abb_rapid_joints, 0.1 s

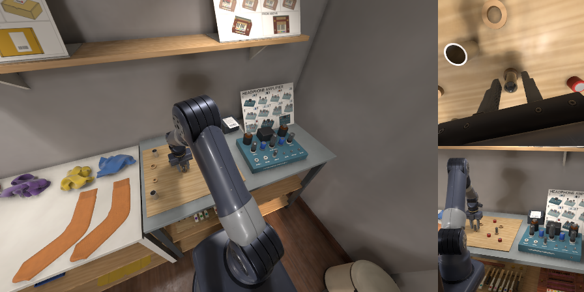R joints -14 49 81 0 50 10, 540 121 893, 0 0 -100, 6 -100 0, 38. Torso joints 540. Base. Camera 16 124 1567, 65 -26 -72, -37 -93 0
MoveAbsJ [-14.1,49.0,81.0,0.2,49.8,10.3], vmax, fine, tool0;
g_MoveTo 37.8;
Set_torso [539.6];
Set_base [0.0,0.0,0.0];

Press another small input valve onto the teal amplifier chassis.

MoveAbsJ [-14.0,49.1,80.8,0.2,50.0,10.3], vmax, fine, tool0;
g_MoveTo 8.8;
Set_base [0.0,-0.1,0.0];
